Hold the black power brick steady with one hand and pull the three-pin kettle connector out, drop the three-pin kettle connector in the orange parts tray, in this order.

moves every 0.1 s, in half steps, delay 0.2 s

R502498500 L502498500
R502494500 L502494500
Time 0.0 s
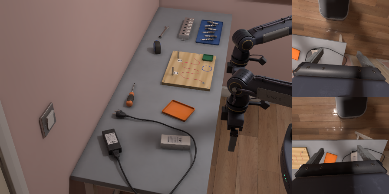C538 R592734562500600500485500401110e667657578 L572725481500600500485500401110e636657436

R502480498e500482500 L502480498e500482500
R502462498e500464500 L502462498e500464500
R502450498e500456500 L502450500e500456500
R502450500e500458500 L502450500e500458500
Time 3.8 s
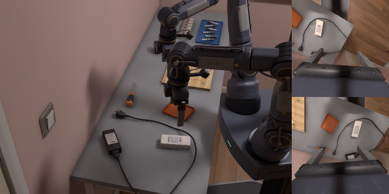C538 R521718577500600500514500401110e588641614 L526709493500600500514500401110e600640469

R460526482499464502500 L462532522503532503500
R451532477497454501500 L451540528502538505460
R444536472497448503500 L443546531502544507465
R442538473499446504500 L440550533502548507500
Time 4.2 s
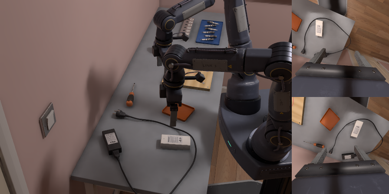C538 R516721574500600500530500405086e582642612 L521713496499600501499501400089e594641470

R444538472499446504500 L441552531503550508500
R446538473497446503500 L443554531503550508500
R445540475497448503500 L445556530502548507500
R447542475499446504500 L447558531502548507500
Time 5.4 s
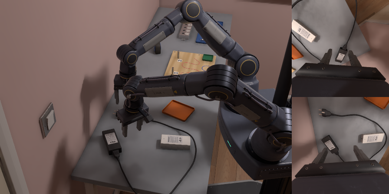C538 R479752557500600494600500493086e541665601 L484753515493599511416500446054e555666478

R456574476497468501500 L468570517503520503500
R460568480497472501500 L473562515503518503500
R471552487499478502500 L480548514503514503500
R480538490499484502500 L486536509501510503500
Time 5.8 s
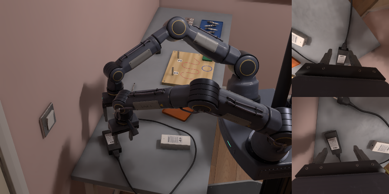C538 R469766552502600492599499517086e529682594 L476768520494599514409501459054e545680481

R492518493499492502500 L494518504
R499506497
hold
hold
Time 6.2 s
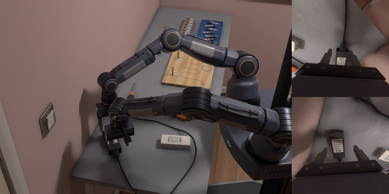C538 R463778549503600492595500532086e525692591 L472778522494599516405500468054e541688483

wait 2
R503496499
L504496500
R504496500
L503498499
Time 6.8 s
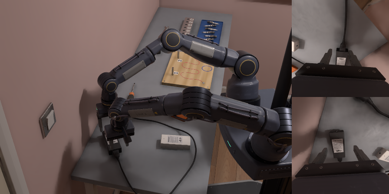C538 R462777549503600492595500532086e525692591 L472778522494599516405500468054e541688483

hold
hold
R495512502 L497510503
R490528505500500500492 L489524506
R487542506 L485536511501502498500
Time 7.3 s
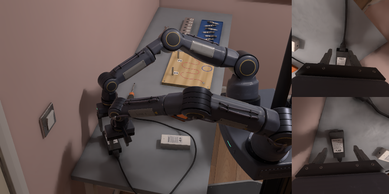C538 R463777549503600492595500532086e525691591 L472778522494599516405500468054e541688483

R488546504 L485538511501502498490
R493548502 L490536509
R497544501 L496532505
R502538501 L499530502
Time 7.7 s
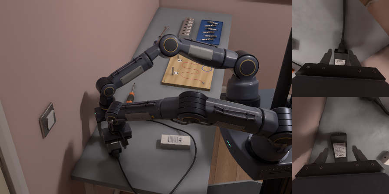C538 R460785550503600492595500532078e523699589 L469784524495599517405501469054e538695486

R502532501500500500460 L501530503
R502518501500500500460 L501528503
R502504501499500502460 L502524501
R502498501499500502490 L502514501
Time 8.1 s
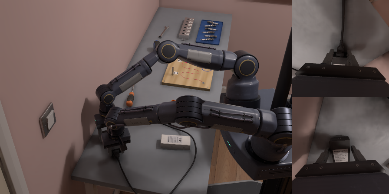C538 R459793550503600492595500532071e522705588 L468791525495599517405501469044e537701488

R502498501500500500490 L502502501
R503498499500500500490
R503498499 L503498499502500501460
L503498499502500501460
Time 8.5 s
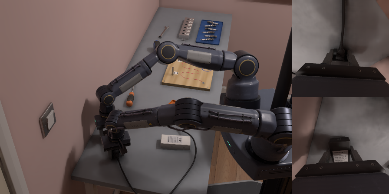C538 R459795550503600492595500532058e522705588 L468795525495599517405501468044e536703488

L503498499500500500460
hold
L502498501499500502460
L502498501500500500473
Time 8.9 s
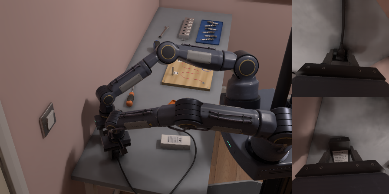C538 R459795550503600492595500532058e522705588 L468795525495598517405501468042e536703488

hold
hold
hold
hold
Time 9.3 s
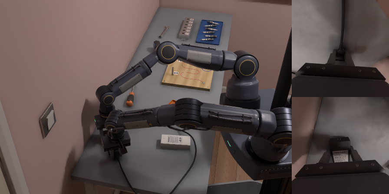C538 R459795550503600492595499532058e522705588 L468795525495598517405501468026e536703488

L504498495
L506498490
L508498484
L509498478
L511498472
L513500466
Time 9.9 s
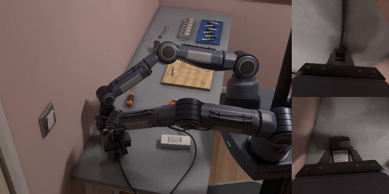C538 R460795549504600491595500533058e522705588 L468795524495598518405501468025e536702487

L513500462
L514500458
L512492464
L508480479
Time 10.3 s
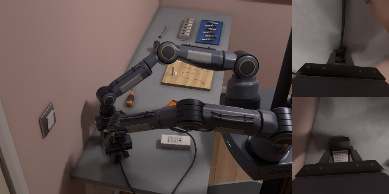C538 R460795549503600491595500532058e522705587 L470795519495598518405501468025e537700483

L506462485
R502498501499500502528 L504446489
L505432493
L503434497
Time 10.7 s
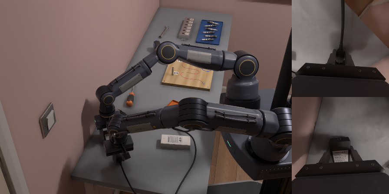C538 R459795550503600491595500532058e522705588 L471790515495598517405501468025e538696479

L503458499
hold
hold
hold
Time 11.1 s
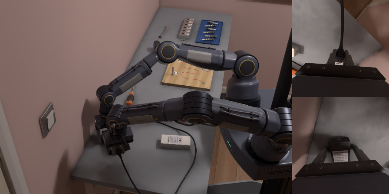C538 R459795550503600491595500532086e522705588 L471779514495598517405501468025e541689478

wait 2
R503480499 L513488511499506502500
R504456501 L524476526499512502500
R505430504 L535462542500516500500
R506418511 L543454551500520500500
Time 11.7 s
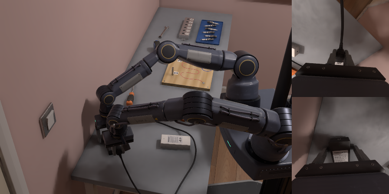C538 R459794550503600491595500532086e522704588 L472778515495598517405501470025e542688478

R517426534 L550452558500524500500
R529440563 L555456564500526500500
R536456585e524452571 L559462570498526499500
R537470592501500498500 L559468574500526500500
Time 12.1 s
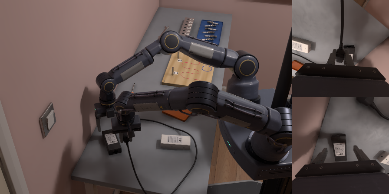C538 R461778553502600491595501532086e525693593 L480770525497598518401500484025e545679481

R539478594 L561478575500526500500
R537478592 L560486572500524500500
R540478595 L563492576501524498500
R541476593 L564496574501524498500
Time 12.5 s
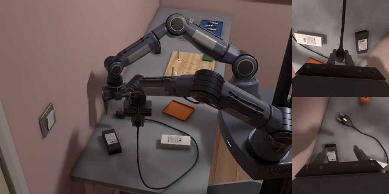C538 R468771573503600491595500532086e532682608 L493763541500599517400500504025e549673486

R539476592 L564498574500524500500
R539476592 L565498577500524500500
R539478592 L564498574500524500500
R539478592 L562498571500524500500
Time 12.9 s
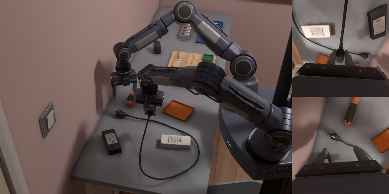C538 R476766593503600491595500532086e542674621 L506762558504598517402500522025e550671494

R539476592 L564500574500524500500
R539476592 L564502574500522500500
R539476592 L562510571502524501500
R539476592 L561522571502526501500
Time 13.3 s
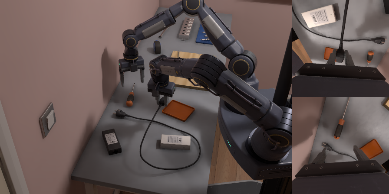C538 R484762614503600491595500532086e552668630 L519762575507599515408500540025e552671505

R537478587 L555540564500524500500
R536480585 L550554558500524500500
R530484567 L543562549502522501500
R523484552 L537568544502520501500
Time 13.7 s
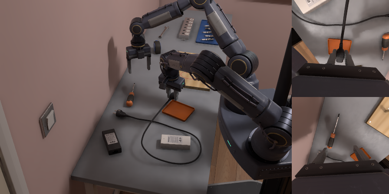C538 R492757635503600491595500532086e561665636 L531768590510599514417500556025e552676517

R513490527 L528566532500518500500
L522556521499512502500
L512544509501506503500
L506534502
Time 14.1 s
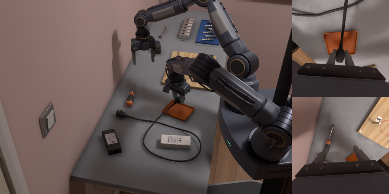C538 R496754646503600491595500532086e566664639 L539780600512598513426500567025e552686527

L503518499
hold
R503498499
hold
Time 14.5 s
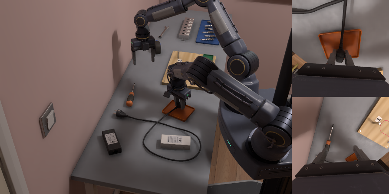C538 R496754646503600491595500532086e566664639 L541790602512599512429500570025e551690530

L503500499
L500510500
L500518500501500498500
L500520500
L501516498500500500522
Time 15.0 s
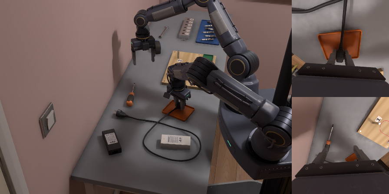C538 R496754646503600491595500532086e566664639 L540791602512599512428500570025e551691531

L501508498
hold
L503498499
hold
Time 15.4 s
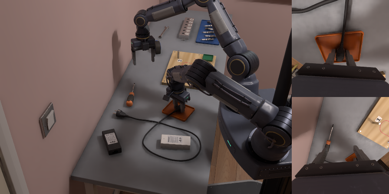C538 R496754646503600491595500532086e566664639 L540795602512598512428500570039e550694531

hold
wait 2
L501478498
L501456498e499482487
L504432495
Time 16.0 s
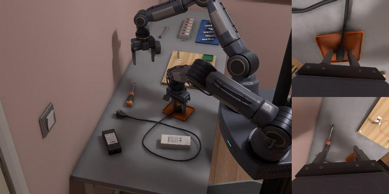C538 R496754646503600491595500532086e566664639 L540795602512598512428500570047e551693531

L505420487
L505416470
L509418450
L510430440
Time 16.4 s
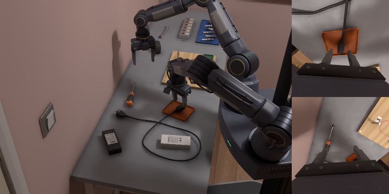C538 R496754646503600491595500532086e566664639 L540782601512598513428500570047e551686527

L510440440
L509454448
L507470464
L505486481
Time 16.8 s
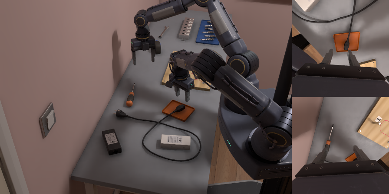C538 R496754646503600491595500532086e565664639 L542766589512598513428500570047e554672514

hold
L501498498
hold
hold
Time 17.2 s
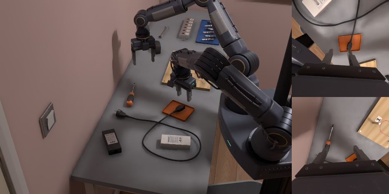C538 R496754646503600491595500532086e566664639 L543762585512598513428500570047e555669510

hold
hold
hold
hold
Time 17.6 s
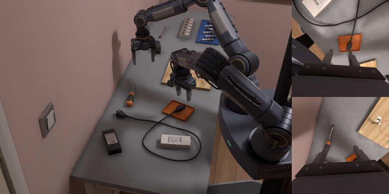C538 R496754646503600491595500532086e565664639 L543762585512598512428500570047e555669510

hold
hold
hold
hold
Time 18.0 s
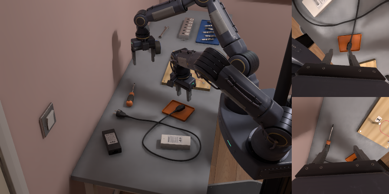C538 R496754646503600491595500532086e566664639 L543762585512598512428500570047e555669510

done
